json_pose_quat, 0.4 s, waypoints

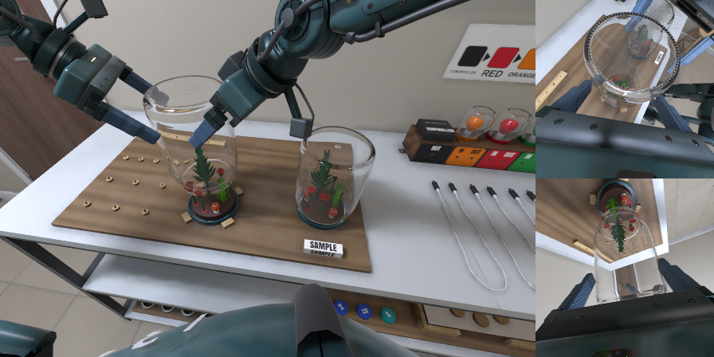R 438 151 1089, 21 65 -73, -96 29 -1, 110. L 435 265 1091, 24 -64 -73, -94 -34 -2, 110. Base. Head 10 45. Camera 110 14 1295, 70 12 -70, 17 -99 0
{"right": {"position": [0.438, 0.151, 1.089], "rotation": [0.299, -0.554, 0.746, 0.216], "gripper": 0.110}, "left": {"position": [0.435, 0.265, 1.091], "rotation": [0.206, 0.758, -0.538, 0.305], "gripper": 0.110}, "base": [0.000, 0.000, 0.000], "head": [0.168, 0.778]}

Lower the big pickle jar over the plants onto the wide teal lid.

{"right": {"position": [0.436, 0.165, 1.031], "rotation": [0.310, -0.551, 0.741, 0.227]}, "left": {"position": [0.433, 0.250, 1.031], "rotation": [0.218, 0.750, -0.540, 0.312]}}
